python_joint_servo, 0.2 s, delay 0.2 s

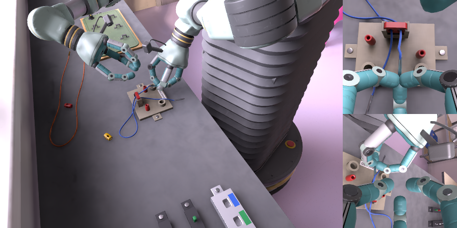R joints 57 40 -52 77 -101 122 110, 456 -165 126, -44 73 -53, 58 68 45, 20, tips 0 -18 147, 16 9 146, -16 9 146. L joints 87 -7 -115 113 -164 93 23, 400 -135 35, 49 -20 -85, 7 -96 26, 0, tips 0 8 133, 7 -5 133, -6 -3 132. Torso joints 301. Base. Camera 753 303 527, -44 -50 -74, -68 73 -8
right.servo_j([0.987, 0.700, -0.900, 1.344, -1.767, 2.127, 1.925])
right.gripper.move(0.020)
right.move_thumb(0.000, -0.018, 0.147)
right.move_index(0.016, 0.009, 0.146)
right.move_middle(-0.016, 0.009, 0.146)
left.servo_j([1.517, -0.127, -2.008, 1.976, -2.854, 1.632, 0.400])
left.gripper.move(0.000)
left.move_thumb(0.000, 0.008, 0.133)
left.move_index(0.007, -0.005, 0.133)
left.move_middle(-0.006, -0.003, 0.132)
torso.move(0.301)
base.move(0.000, 0.000, 0.000)

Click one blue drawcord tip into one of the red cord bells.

right.servo_j([0.962, 0.703, -0.873, 1.361, -1.749, 2.108, 1.938])
left.servo_j([1.621, -0.015, -2.070, 2.188, -2.845, 1.456, 0.365])
left.move_thumb(0.000, 0.005, 0.130)
left.move_index(0.003, -0.002, 0.129)
left.move_middle(-0.003, -0.001, 0.130)
torso.move(0.303)
